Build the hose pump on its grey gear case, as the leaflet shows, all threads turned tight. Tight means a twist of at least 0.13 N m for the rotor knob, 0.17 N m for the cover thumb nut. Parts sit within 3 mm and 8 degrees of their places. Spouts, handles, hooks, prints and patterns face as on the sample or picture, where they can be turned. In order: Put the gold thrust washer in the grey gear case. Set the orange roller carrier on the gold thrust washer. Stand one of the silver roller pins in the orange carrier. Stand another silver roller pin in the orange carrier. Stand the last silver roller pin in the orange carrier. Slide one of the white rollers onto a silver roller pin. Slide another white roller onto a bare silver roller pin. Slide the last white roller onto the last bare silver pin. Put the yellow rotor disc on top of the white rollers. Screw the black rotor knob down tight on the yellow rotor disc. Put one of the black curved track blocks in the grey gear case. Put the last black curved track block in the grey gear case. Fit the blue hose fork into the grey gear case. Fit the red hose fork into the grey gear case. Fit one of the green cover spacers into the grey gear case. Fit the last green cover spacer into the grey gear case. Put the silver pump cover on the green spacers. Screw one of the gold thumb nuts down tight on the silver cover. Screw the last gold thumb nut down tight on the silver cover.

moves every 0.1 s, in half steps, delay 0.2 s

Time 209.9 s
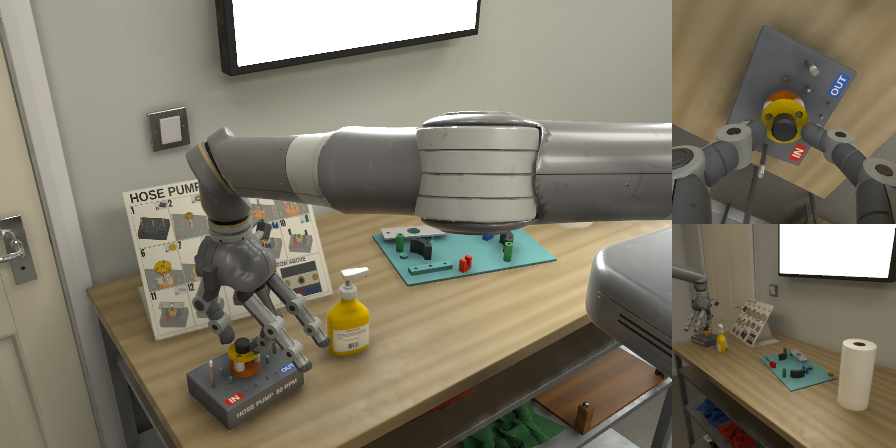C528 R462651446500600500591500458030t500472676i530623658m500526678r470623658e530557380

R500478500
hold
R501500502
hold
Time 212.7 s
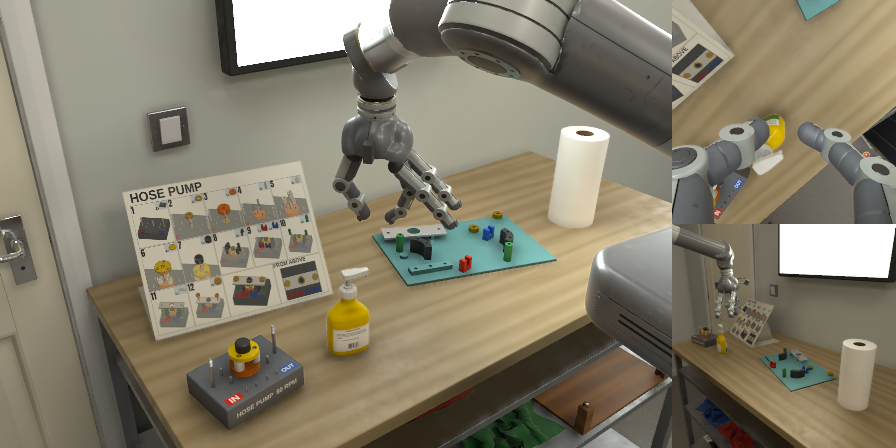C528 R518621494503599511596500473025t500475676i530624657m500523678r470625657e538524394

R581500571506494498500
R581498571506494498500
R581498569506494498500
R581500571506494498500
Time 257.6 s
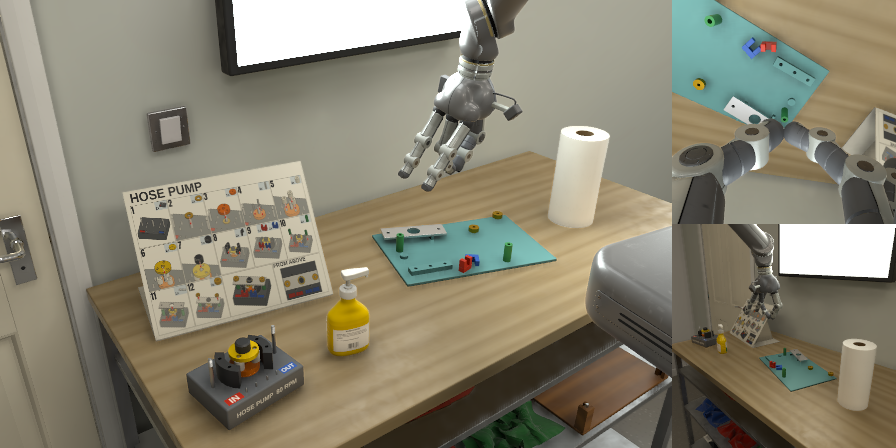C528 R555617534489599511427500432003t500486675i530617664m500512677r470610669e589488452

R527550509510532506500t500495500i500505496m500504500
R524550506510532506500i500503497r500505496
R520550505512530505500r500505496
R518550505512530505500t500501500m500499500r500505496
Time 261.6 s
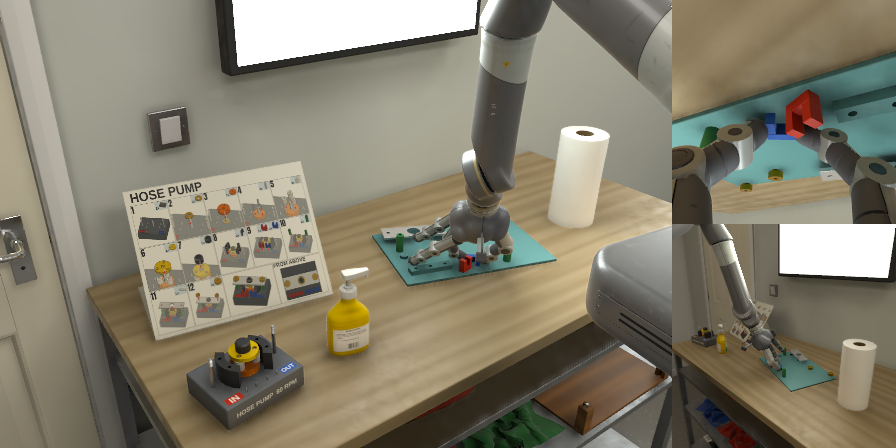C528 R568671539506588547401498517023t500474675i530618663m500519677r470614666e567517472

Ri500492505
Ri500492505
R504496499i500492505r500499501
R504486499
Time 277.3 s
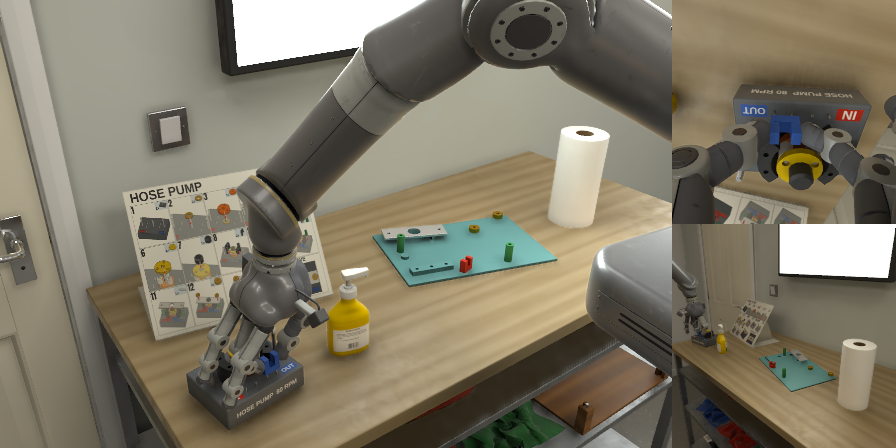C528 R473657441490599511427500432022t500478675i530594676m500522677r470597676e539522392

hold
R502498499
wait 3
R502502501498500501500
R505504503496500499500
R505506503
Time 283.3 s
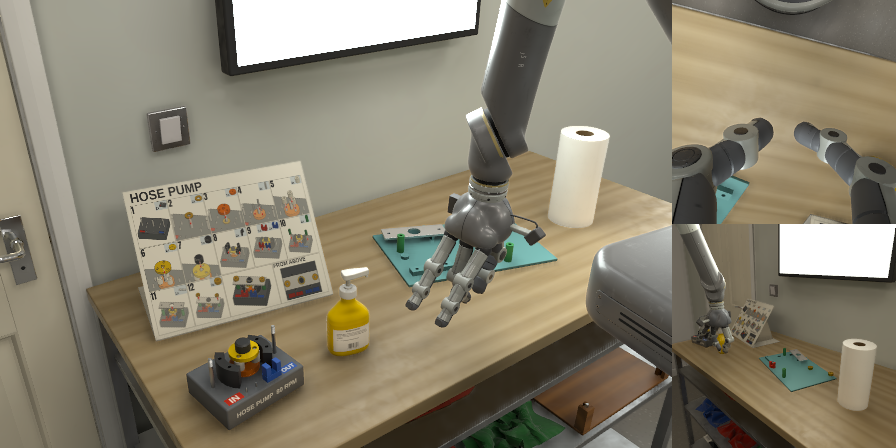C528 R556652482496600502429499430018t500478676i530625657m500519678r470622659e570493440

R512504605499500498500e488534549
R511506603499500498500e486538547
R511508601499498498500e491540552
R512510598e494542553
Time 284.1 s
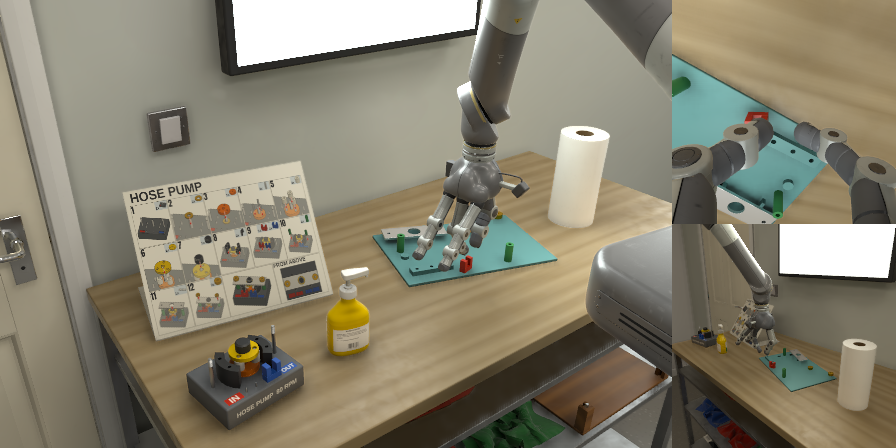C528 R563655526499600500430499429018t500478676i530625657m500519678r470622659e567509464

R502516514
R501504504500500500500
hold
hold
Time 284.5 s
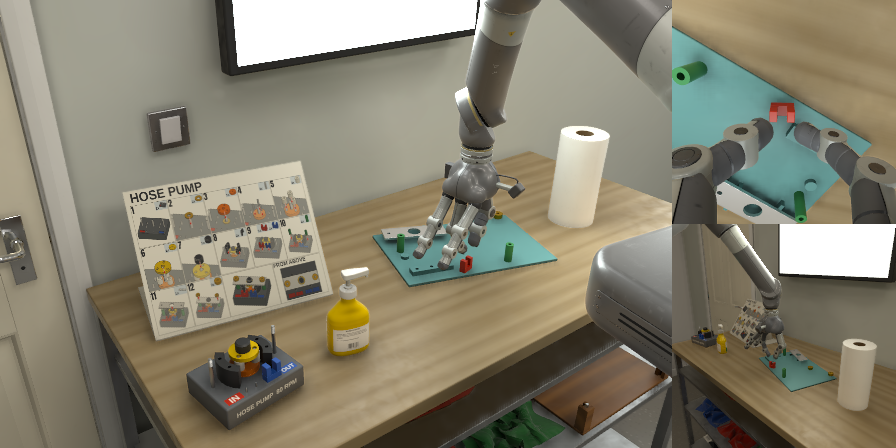C528 R564659534500600500430500429018t500478676i530625657m500519678r470622659e567515470

R498514499
R498528499500498500500
R498528499
R500522500
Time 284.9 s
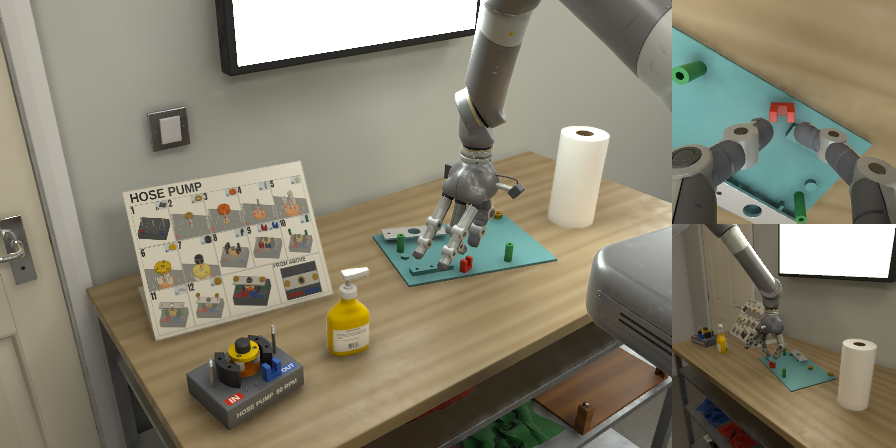C528 R564660533500600500430500429018t500478676i530625657m500519678r470622659e567516470

R502512499
hold
hold
hold
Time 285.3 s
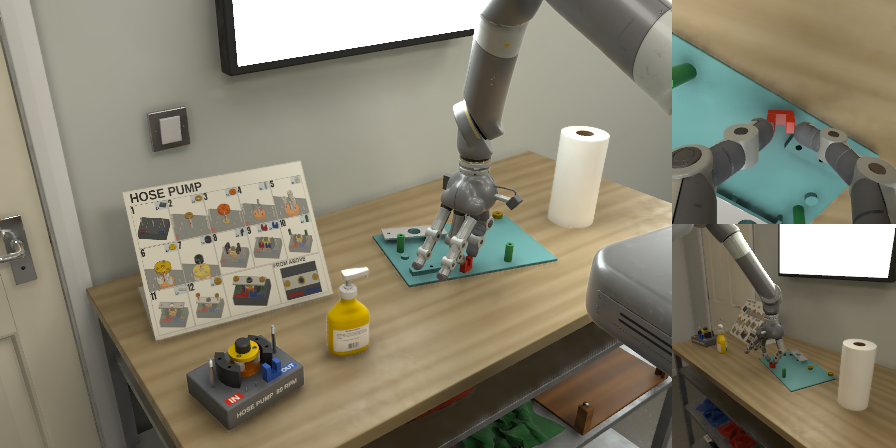C528 R564665533500600500430500428018t500478676i530625657m500519678r470622659e566519472

Rt500499500
hold
Rt500505500m500496501r500502498
hold
Rt500505500m500495500
Rt500506500m500499500r500503497
Rt500506500
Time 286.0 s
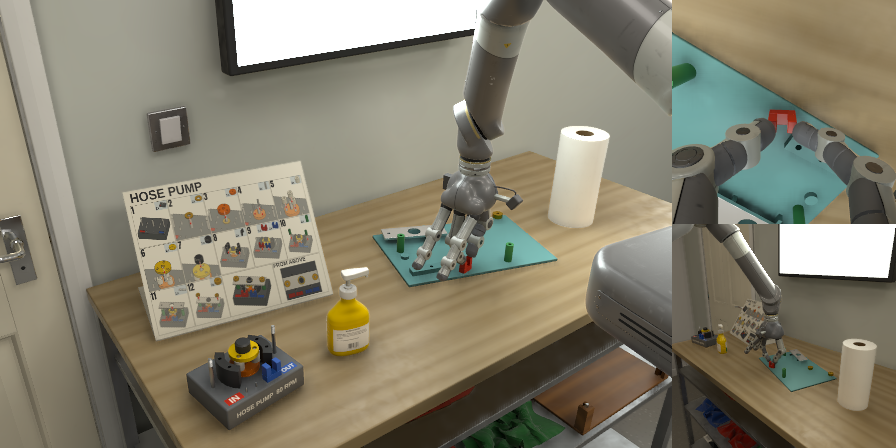C528 R564665533500600500430500428014t500481676i530625657m500518679r470621660e566518472

Rt500505500
Rt500505500m500500499
Rt500502499i500499501m500494498
Rt500508496i500494505m500483494r500501499
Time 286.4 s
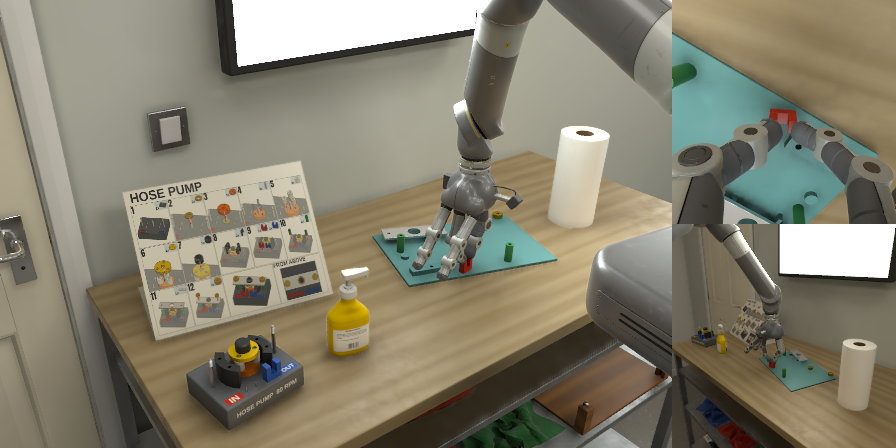C528 R564665533500600500430500428007t500487676i530625657m500517679r470621661e566518472

Rt500514493i500493506m500475489r500497502
Rt500516492i500492506m500473487r500494505
Ri500492506r500493505
Ri500492506r500495503
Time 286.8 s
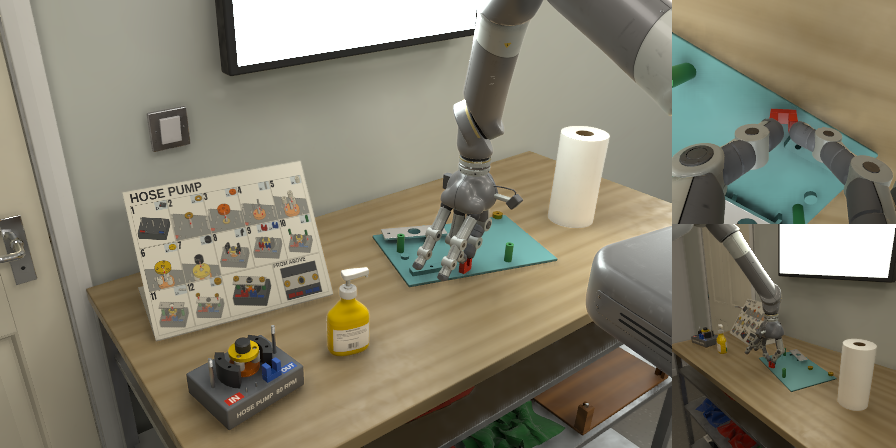C528 R564665533500600500430500428005t500487676i530620661m500515678r470618663e566518472

Ri500492505r500496503
Ri500492505r500493504
R500496500i500492505
R500482500i500492505r500497502
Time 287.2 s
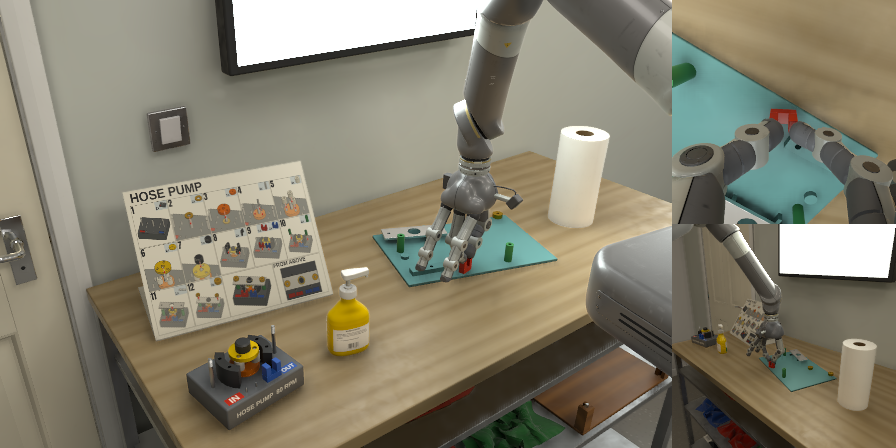C528 R564665533500600500430500428005t500487676i530611668m500515678r470610669e566518472

R501464502i500492505r500496502
R502448499i500493503e501470475
R500436500e503464466
R498424499i500497501r500497501e511458464
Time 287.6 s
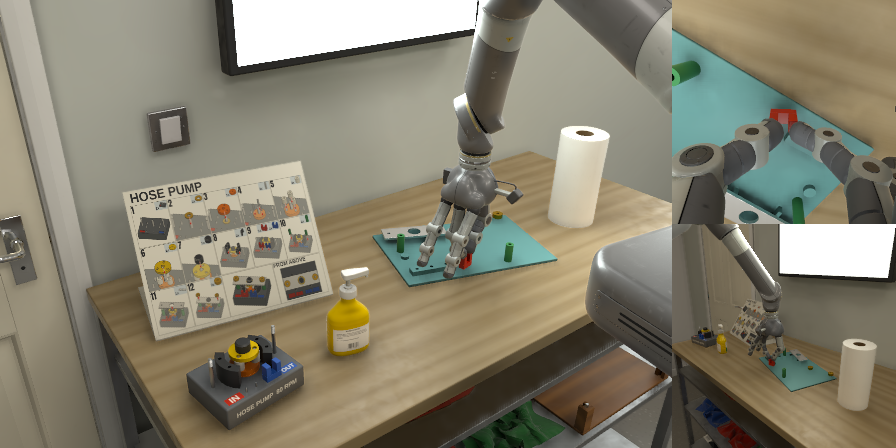C528 R564661533500600500430500428005t500487676i530601674m500515678r470604672e567516471

R497412497e514452459
R491402490i500498501r500496501e516448450
R480404479r500496502e516450444
R468408467499502498500e512454439
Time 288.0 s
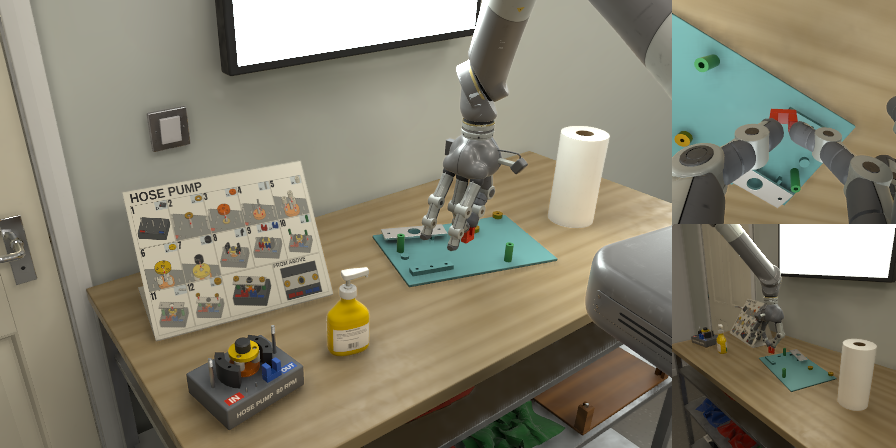C528 R563644533500600500430500428005t500487676i530596676m500515678r470599675e569506462

R457418456e509458435
R445436442e506466436
R434456433e500474440
R428474426e496482445
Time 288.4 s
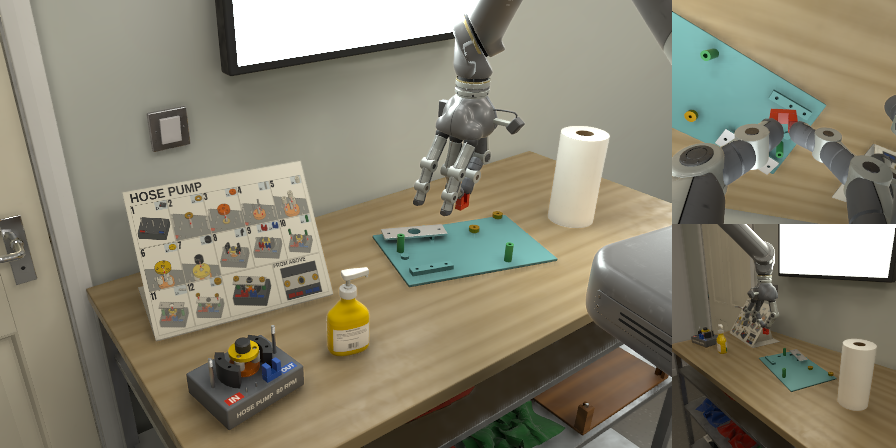C528 R557624526500600500430500429005t500487676i530594676m500515678r470595676e572495449

R427486422498502501500e490488449
R427494422
R428498424
R426502425
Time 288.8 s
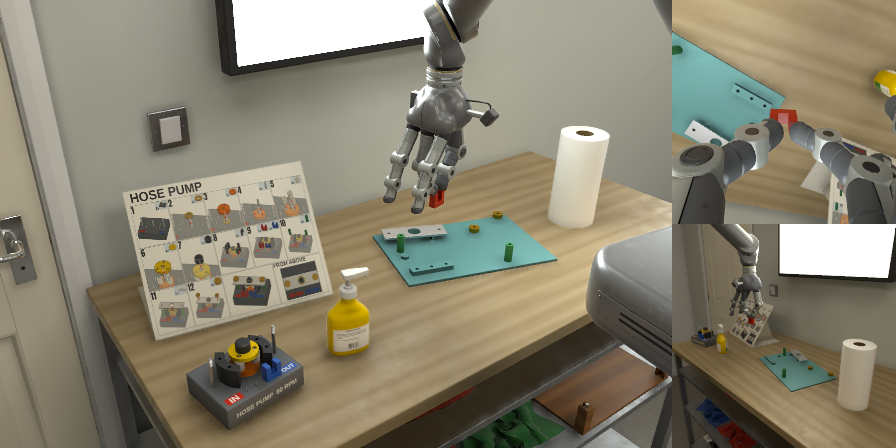C528 R541617511500600500429500429005t500487676i530594676m500515678r470595677e571491436

R425500423500502500500
R427500422e482506455
R427500422e478508456
R427500422e479510462
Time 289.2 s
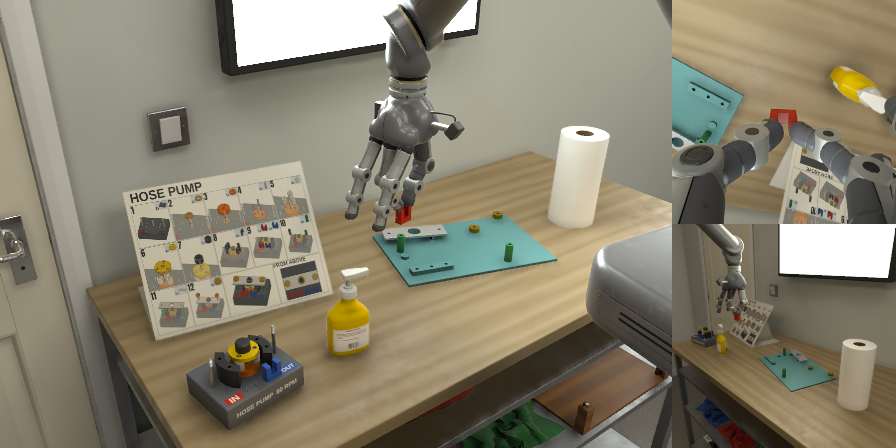C528 R525617494500600500429500430005t500487676i530594676m500515678r470595677e569490427

R428500424498500501500
R428500424
R427500422
R425500423500502500500e475518461
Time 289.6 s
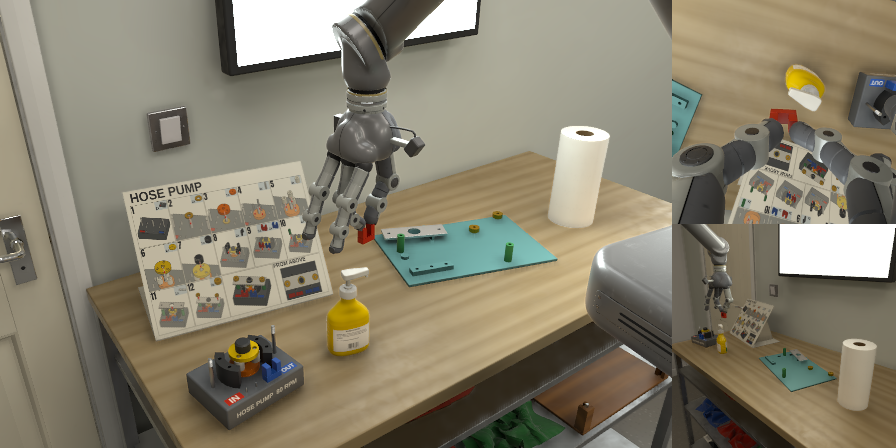C528 R508617477500600500428500430005t500487676i530594676m500515678r470595677e564492418

R425500423e473522460
R427502422e474524464
R430508424e472528466
R430520426
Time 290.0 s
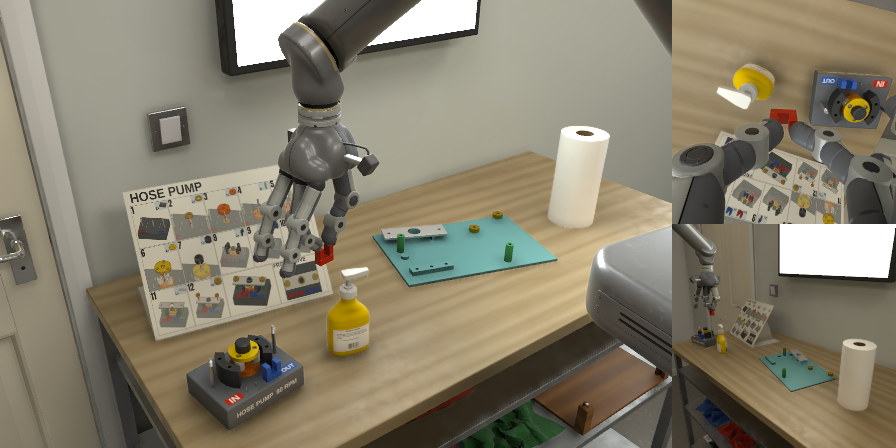C528 R491617460501600500428500431005t500487676i530594676m500515678r470595677e558496410

R433536429
R440554438499502502500
R451570449
R463584462e455558481
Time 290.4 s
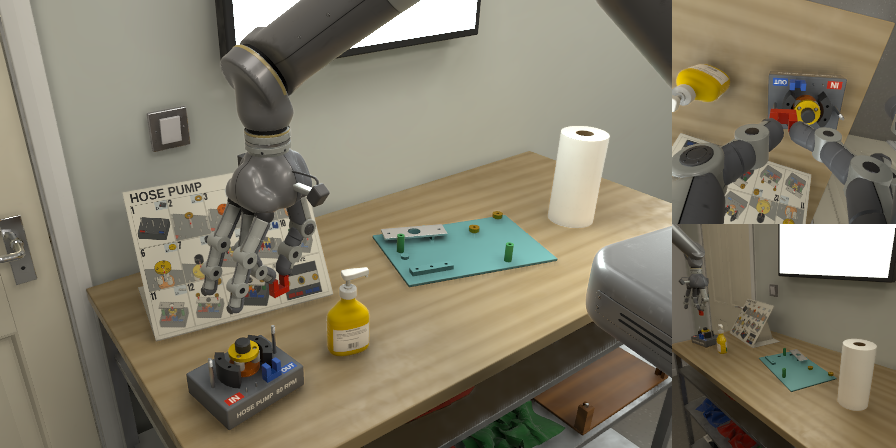C528 R475622444501600500428501431005t500487676i530594676m500515678r470595677e551504403

R475590476501500502500
R486584487
R495570495
R501554502
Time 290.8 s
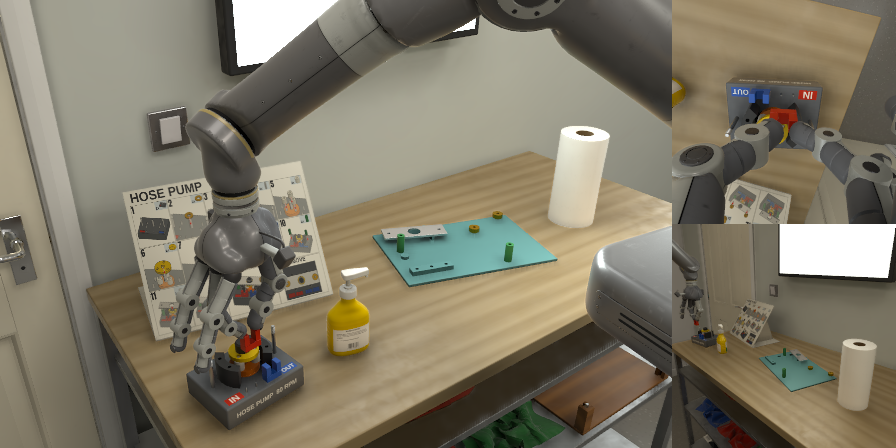C528 R466639435501600500427500432005t500487676i530594676m500515678r470595677e541517400

R502536501
R502516501
hold
hold
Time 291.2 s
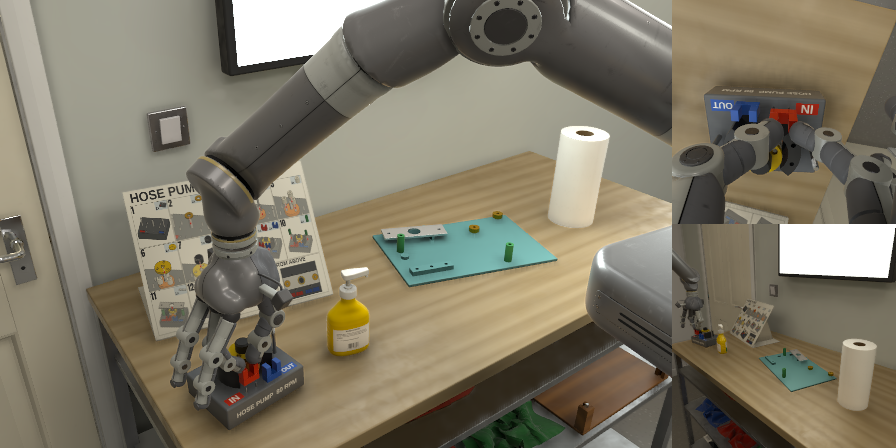C528 R466652434500600500427500432005t500487676i530594676m500515678r470595677e537523400

R500498500
R500500500
R502502501502500501500
R505506503
R502508501
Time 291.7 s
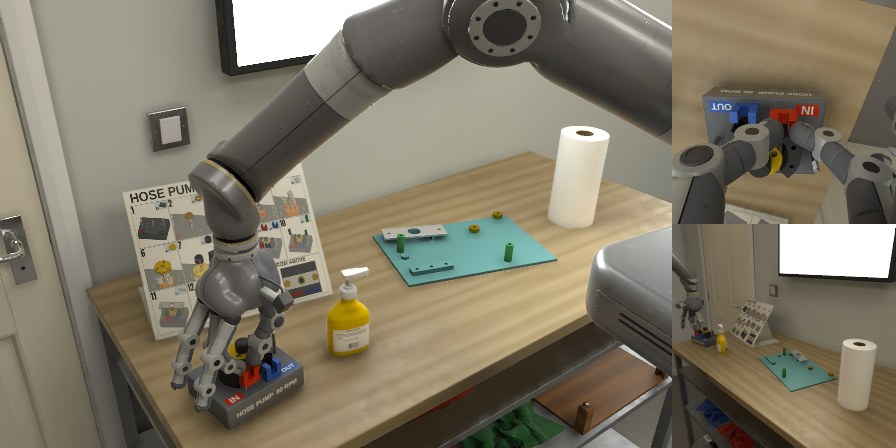C528 R466652434500600500427500432005t500487676i530594676m500515678r470595677e537523401

R501510502
R500512500
R500512500
R500510500
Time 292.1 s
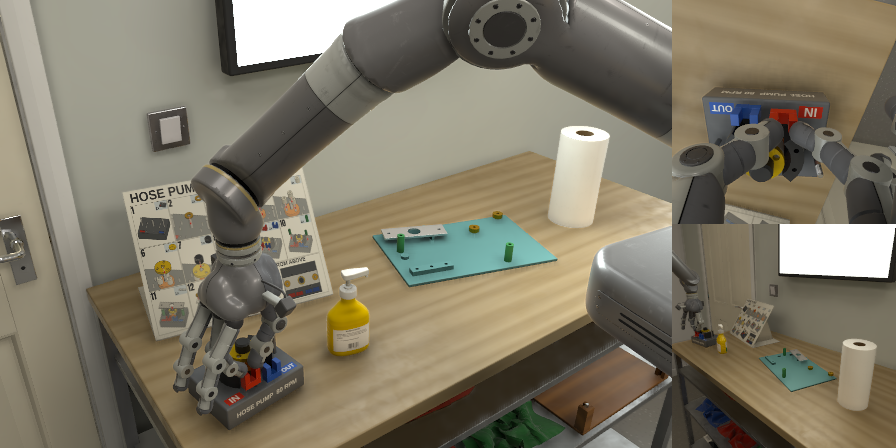C528 R466654435499600501427500432005t500487676i530594676m500515678r470595677e537524400

R500512500
R502514499
R502512499
hold
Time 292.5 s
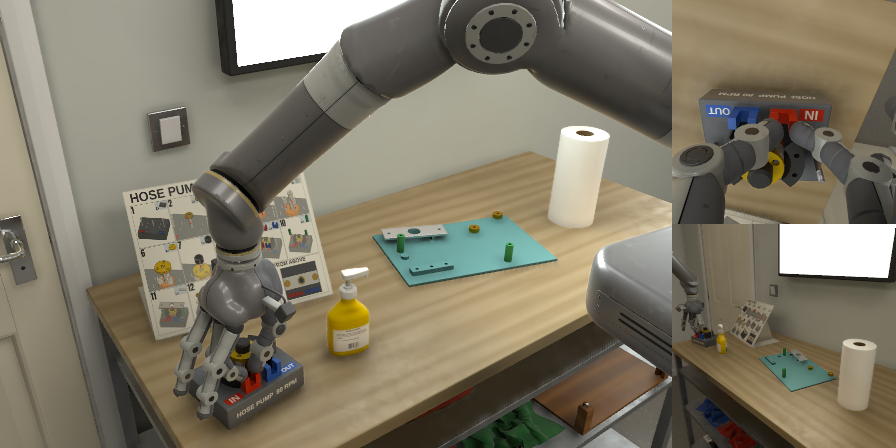C528 R466656435499600501427500432005t500487676i530594676m500515678r470595677e536525401

hold
R502506499t500514493i500503499m500476489r500503498
R502498499t500503497i500514492m500489495r500514492
Rt500491499i500521487m500504499r500517491
Rt500487500i500521486m500509500r500521486
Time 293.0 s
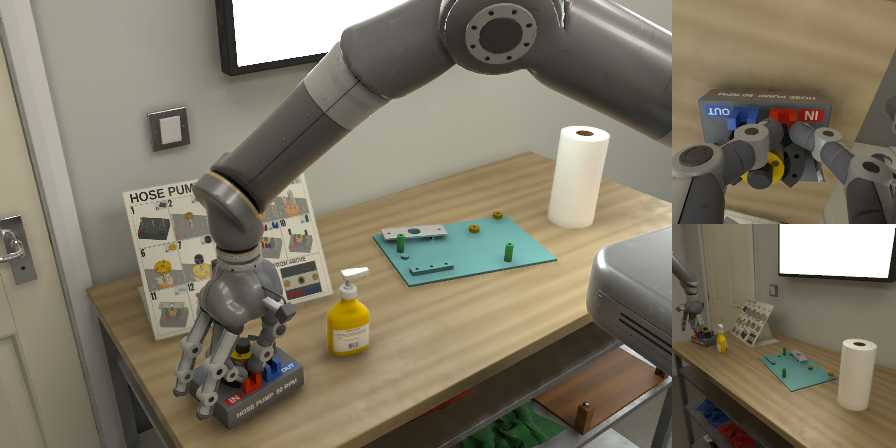C528 R466656435499600501427500432005t500487676i530596676m500515678r470596676e536525401

Rt500487501m500512501r500517488
R500494500t500492501i500508494m500507501r500512490
R501472502i500505496e508488492
R503448503500502500500i500504497r500502498
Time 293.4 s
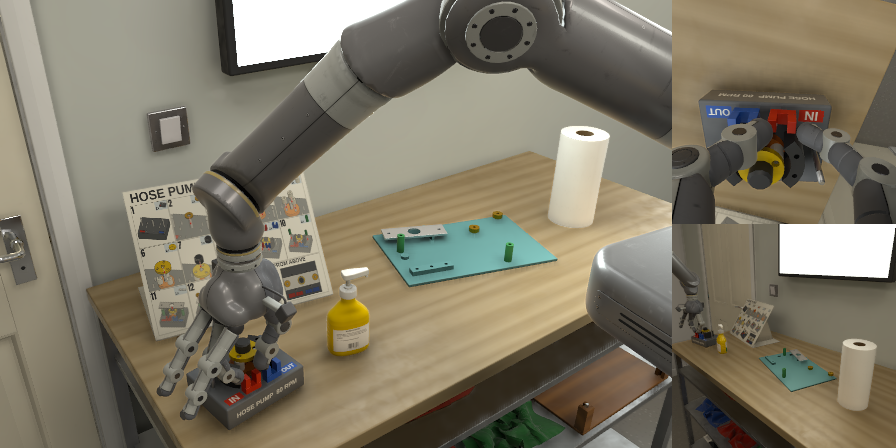C528 R466656435499600501427500432023t500477675i530619661m500523678r470621660e536525401

R506422507499506498500i500504497r500503497
R513406519497512497500r500503497
R529410538497516497500r500505496
R544422556497518497500e532452518
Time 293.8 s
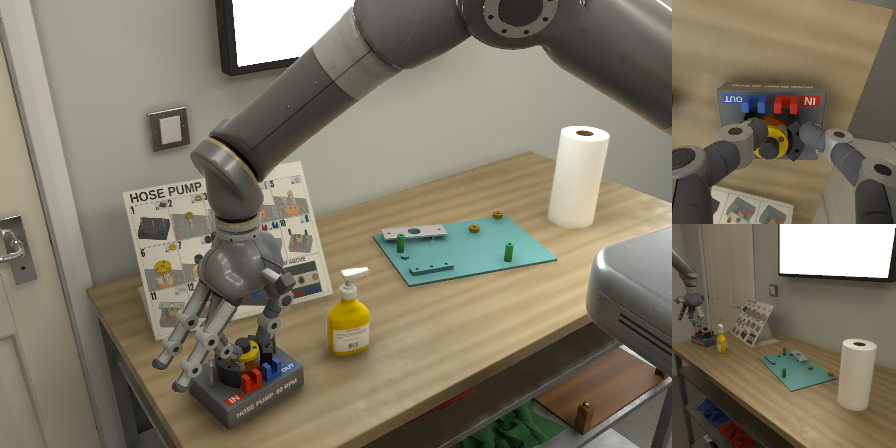C528 R467642436500600501425500434027t500474676i530624657m500524678r470621661e540519400

R554442570495520497500e528460526
R561462581495520495500e522468535
R567480587495520495500e517478541
R567490587495522495500
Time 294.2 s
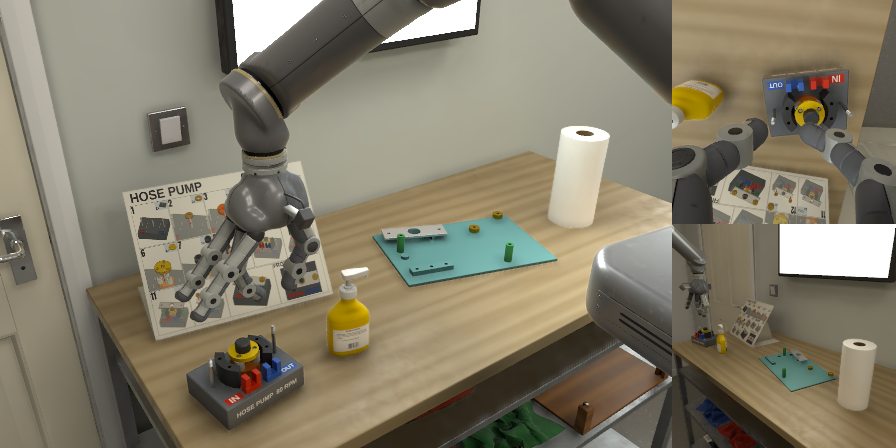C528 R477627449501600497416499446028t500473676i530625656m500524678r470623658e547508404

R567496587495522495500
R566500590495522497500
R564500592495524497500e502498547
R560498591495524497500e499506548
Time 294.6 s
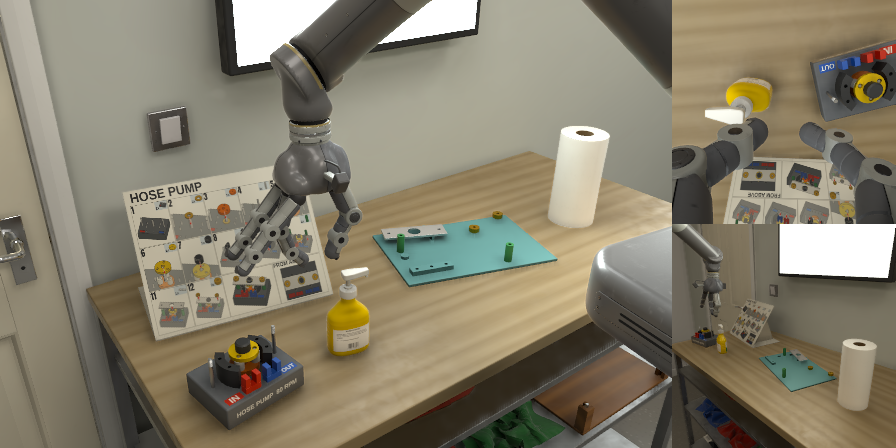C528 R493625468503600493408500460028t500473676i530625656m500524678r470623658e551503414

R556500593495524497500e498510554
R555502597495524497500e498514561
R552500600493524498500e497520565
R548500601493522498500
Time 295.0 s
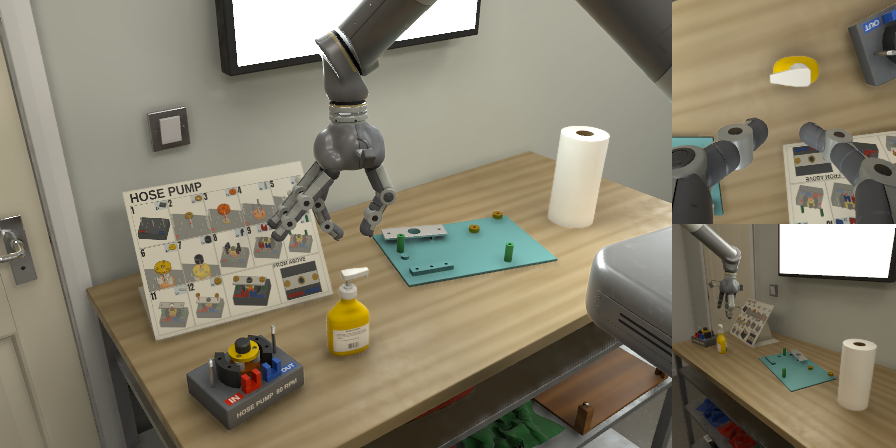C528 R506625488502599488402500478028t500473676i530625656m500524678r470623658e552504425

R542500603496524499500
R540502603496524499500
R538500604494522500500
R537502606494522502500e505544579
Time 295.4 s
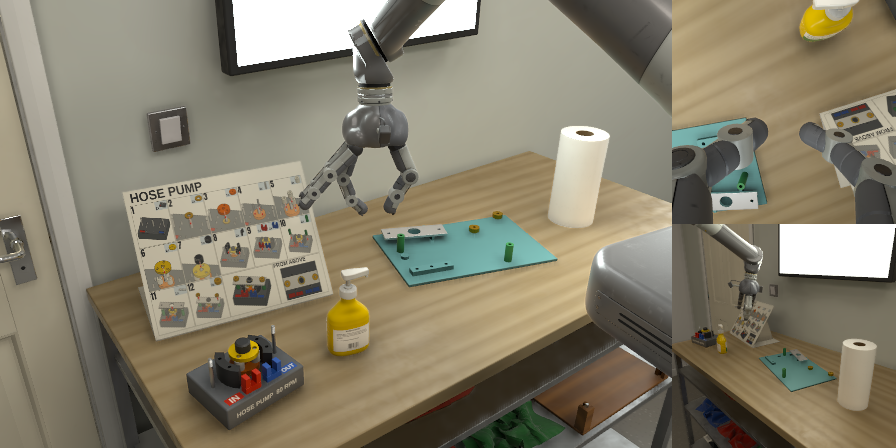C528 R517625510501599483400500496028t500473676i530625656m500524678r470623658e552509440

R535510605496524501500e507552579
R532518601496522501500e512558584
R531536597496520501500e517568585
R528554590497520503500e518574582
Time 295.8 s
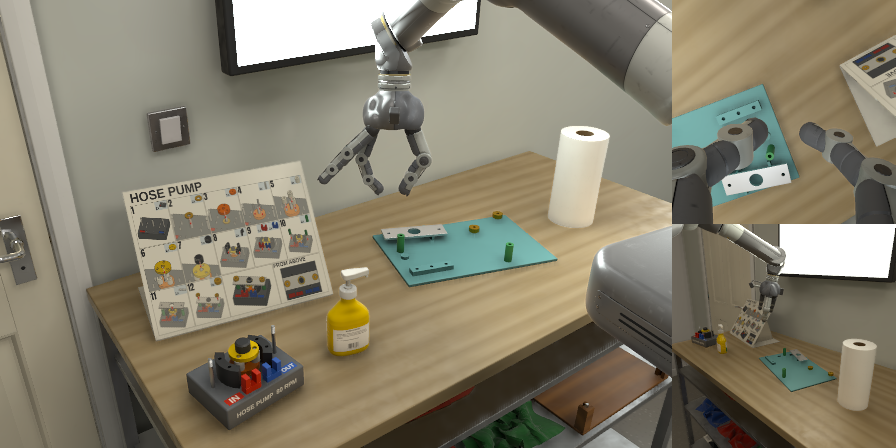C528 R525627533498598479401501513028t500473676i530625656m500524678r470623658e553519458

R524574572497520503500e517578572
R519586555497518503500e516578558
R511588534497516503500
R505580519499514502500
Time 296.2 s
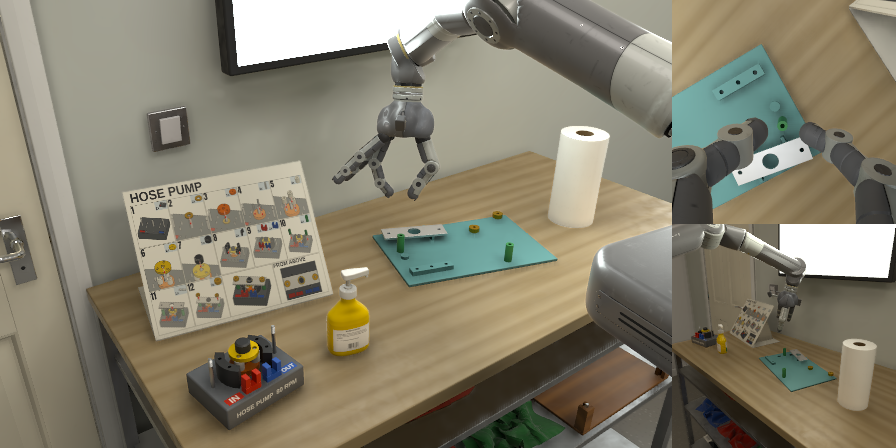C528 R531640551494597475404501528028t500473676i530625656m500524678r470623658e558536476

R500564508501510502500
R498546501501506502500
R498524501
R500508500
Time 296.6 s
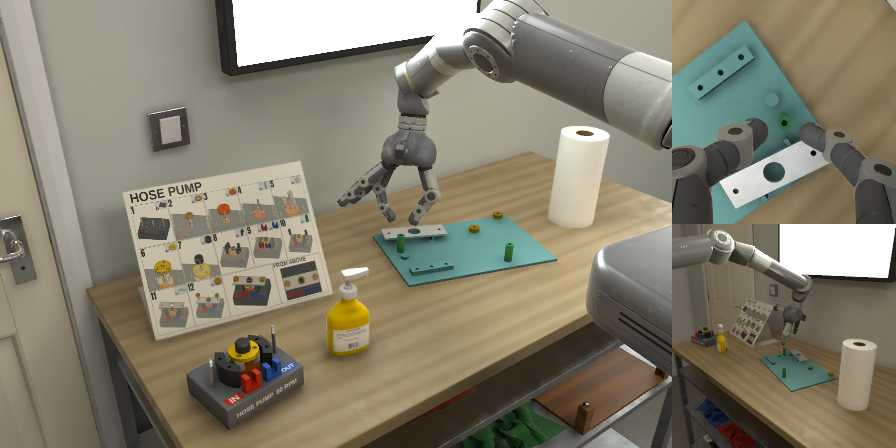C528 R533655555490596474407501537028t500473676i530625656m500524678r470623658e560549484

hold
hold
R499514498
R499528498
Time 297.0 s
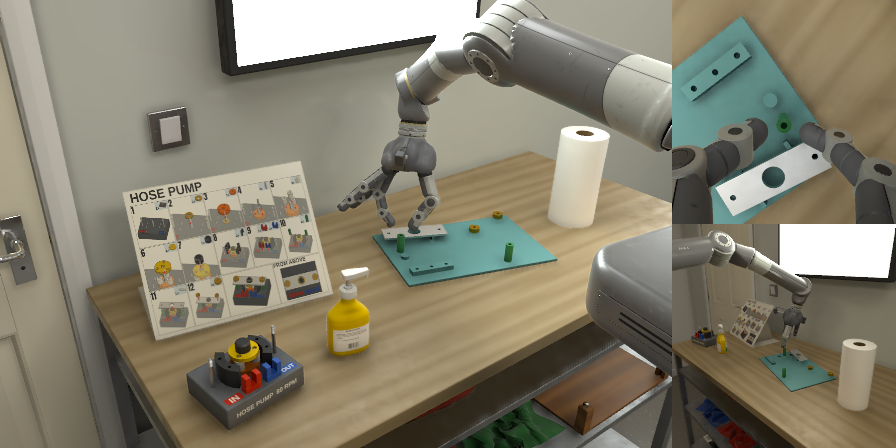C528 R533658555490596474407500537028t500473676i530625656m500524678r470623658e561551485

R500534500
R500532500
R500528500
R500522500
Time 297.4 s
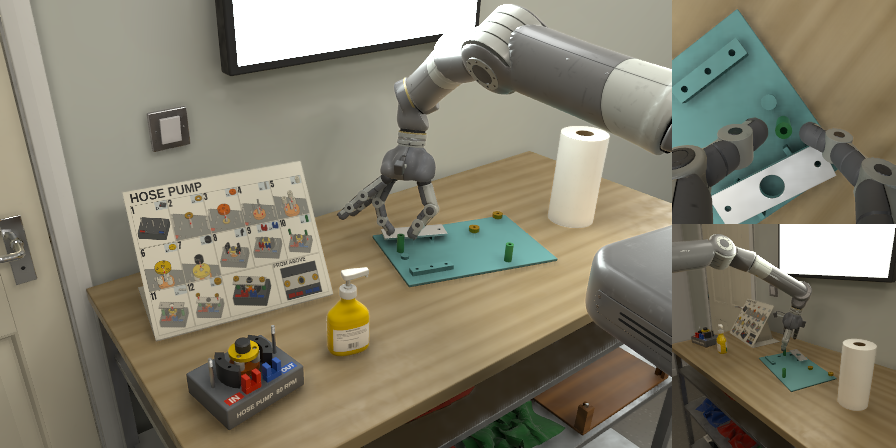C528 R533663554490596474407500537028t500473676i530625656m500524678r470623658e561554485

hold
hold
hold
hold
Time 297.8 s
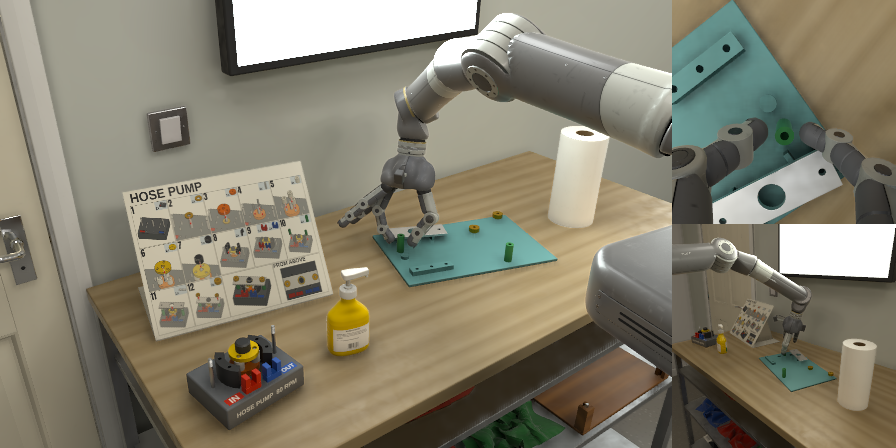C528 R533667555490596474407500537028t500473676i530625656m500524678r470623658e561557486

Rt500504500m500496500r500501499
R500500500t500505500
Rt500505500m500495500
Rt500505500m500495500r500502498
Rt500505500m500495500
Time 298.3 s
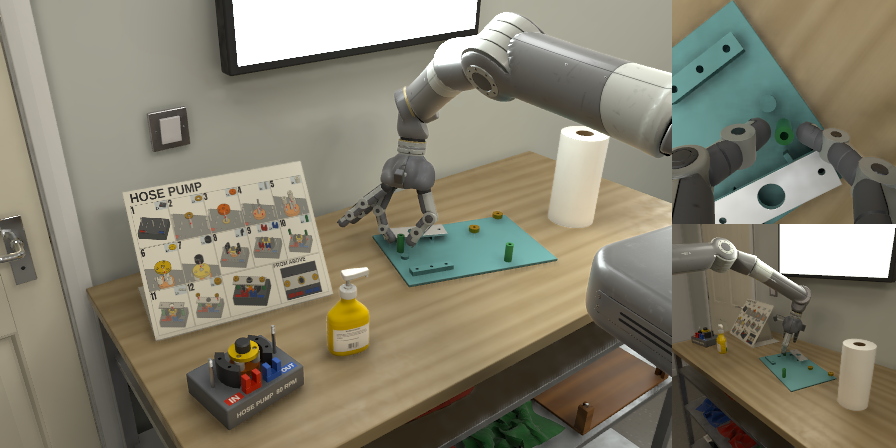C528 R533667554490596474407500537021t500477676i530625656m500521678r470623659e561557486

Rt500505500m500495500
Rt500501500m500499500
Rt500504498i500498502m500493497r500501499
Rt500508496i500493506m500487494r500498502
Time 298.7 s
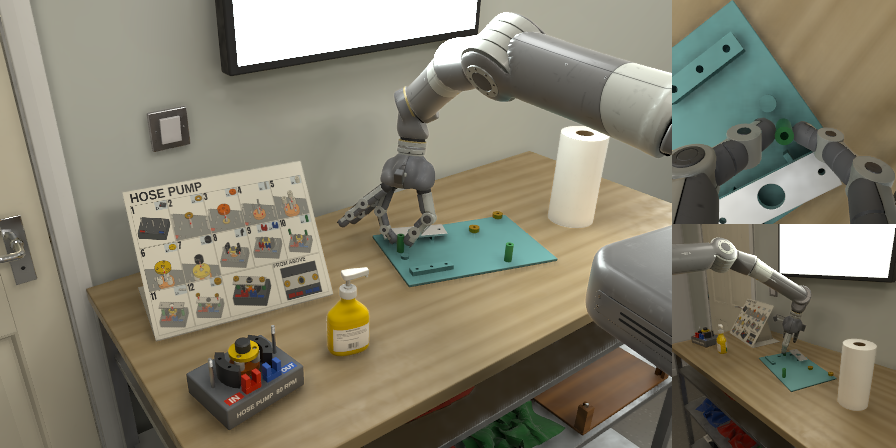C528 R533667554490596474407500537013t500481676i530625656m500517678r470622659e561557486

Rt500511495i500493506m500483492r500494505
R500496500i500492506r500492506
R500480500i500492506m500484494r500492506e493490489
R500460500500502500500i500492506r500494504e494474487
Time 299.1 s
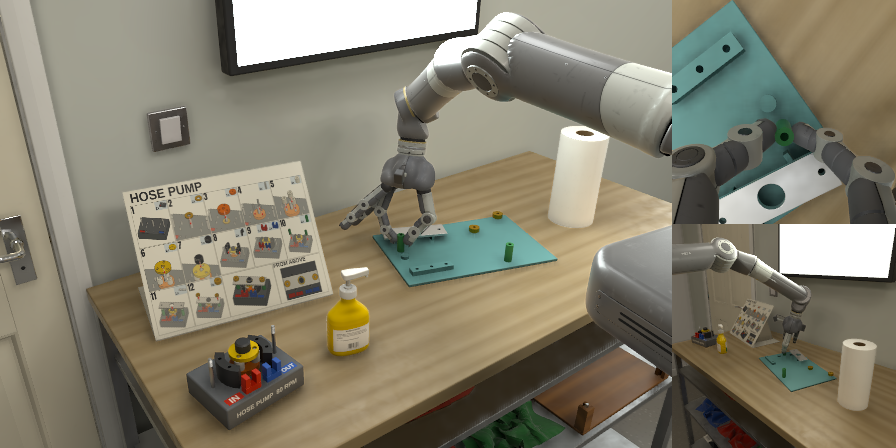C528 R533667554490596474407500537010t500482675i530619662m500515677r470617664e561557486

R499438498i500492505r500498501e499458488
R502422499500504500500i500492505e500448485
R501408498500506500500i500492505r500503498e499442482
R498400492500506500500i500492505
